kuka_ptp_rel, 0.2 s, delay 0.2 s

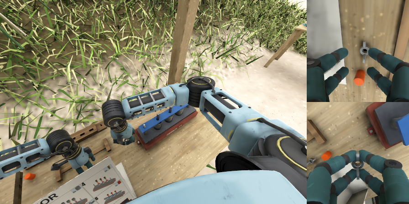R joints 73 17 -90 108 -108 90 18, 358 19 160, 2 1 -100, -29 -96 -1, 0, tips 18 -7 130, 19 7 131, -19 7 131, -19 -7 131. L joints 82 57 -116 116 -98 66 71, 335 218 65, -19 -4 -98, 96 20 -20, 31, tips 19 24 131, 19 -23 131, -19 -24 131, -19 24 131. Torso joints 780. Base. Camera 125 -27 675, 59 -23 -77, -36 -93 0

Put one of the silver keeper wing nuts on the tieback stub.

R: PTP_REL {A1 0.65, A2 10.24, A3 2.13, A4 4.88, A5 2.39, A6 0.62, A7 -6.80}
